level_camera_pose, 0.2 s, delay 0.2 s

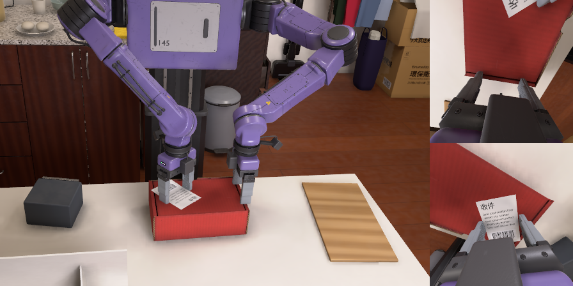R -48 782 1060, 1 100 -2, -66 -1 -75, 76. L 128 780 1083, 0 100 0, -19 0 98, 80. Base. Camera 873, 4 51 86, 100 -7 0
R488696515501600498434499425076 L532695521500600500481500598080 B500500500

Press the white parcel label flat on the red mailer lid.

R488696515500600498434499425071 L532696521500600500481500598080
